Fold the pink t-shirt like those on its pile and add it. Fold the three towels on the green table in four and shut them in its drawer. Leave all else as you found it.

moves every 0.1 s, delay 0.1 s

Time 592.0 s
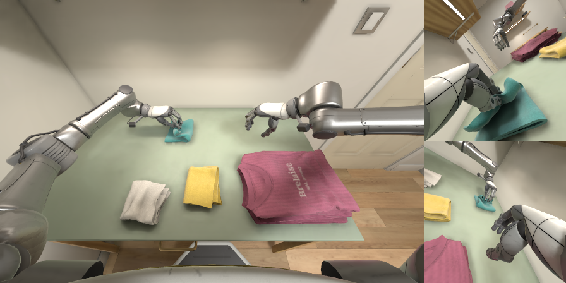C549 R539596355486598510419483556045t514520634i524582635m506582635r489583632e637530288 L451624389556583501417556498001t517460635i526443637m505441636r489448631e380580309 E500549

Lt505464482
Lt505464482
Lt505464482
Lt505464482
L499499499500500501500t504469486i495519492m501509495r500498501
L498498499500500502500t500491495i498502498m502496498r500491500
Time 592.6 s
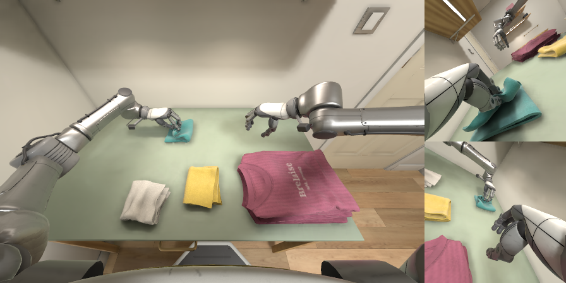C549 R539596355486598510419483556045t514520634i524582635m506582635r489583632e637530288 L450625389557582501418557498001t517459634i526443637m505441636r489448631e380580309 E500549

L498497498500500504500t497513499i501483499m502482499r500480501
L497497498500500506500t497520500i504480499m501482500r500475501
L497497498500500508500t496523501i502479498m500482500r500484500
L497497498500500509500t498513500i501488499m500491500r500491499
L497497497500500509500t499503500i500497500m500496500r500496499
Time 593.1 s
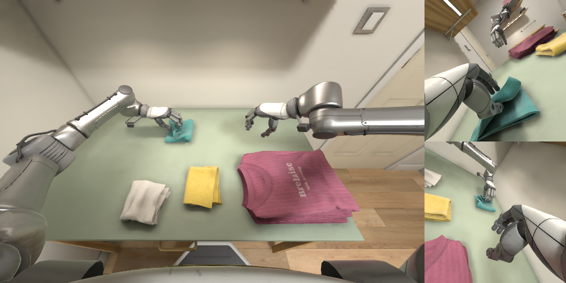C549 R539596355486598510419483556045t514520634i524582635m506582635r489583632e637530288 L449624389550587501413550498038t514476634i525422636m507423635r489423633e379577309 E500549

L498497497500500509500
L498497498500500509500e498486504
L498497498500500509500t500499500
L498497498500500509500
L497498497500500509500
